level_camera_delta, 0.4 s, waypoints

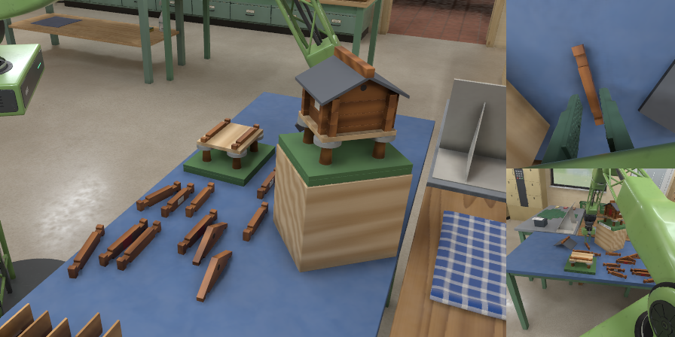R 205 637 1109, 0 100 0, 0 0 100, 25. Base. Camera 676, 1 49 87, 100 -2 0

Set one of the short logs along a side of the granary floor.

R500538500500500500500 B500500500
